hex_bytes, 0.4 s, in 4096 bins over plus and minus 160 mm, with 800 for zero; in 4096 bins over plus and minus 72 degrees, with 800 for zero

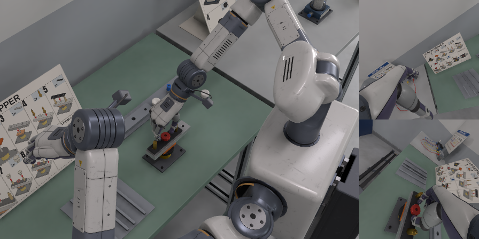R 34 1322 1048, 1 100 0, -78 1 -63, 21, tips 15 22 124, 15 72 126, 6 43 74, -10 40 66, -22 39 59. L -178 887 619, 0 100 0, 87 0 -49, 96, tips 15 12 123, 21 -106 124, 4 -106 125, -13 -107 122, -28 -104 102. Base. Camera 1435, 5 76 64, 100 -6 0

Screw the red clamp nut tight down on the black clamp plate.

7F98018017FB7FF56EC7C800800800800800800800800800800800800800800800800800800800800800000800800800800800800800800800800800800800800800800800800
